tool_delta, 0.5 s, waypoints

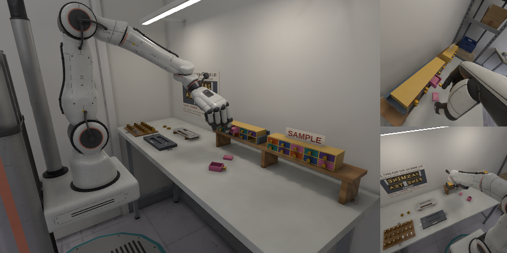R 119 271 890, 18 97 15, 66 0 -75, 28, tips 22 33 176, 21 101 178, 9 63 103, -14 56 92, -30 55 83. Base. Camera 405, -1 28 96, 100 4 0

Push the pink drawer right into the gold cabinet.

R526504503501500499499t500500500i501499500m500500502r500501502l500501501
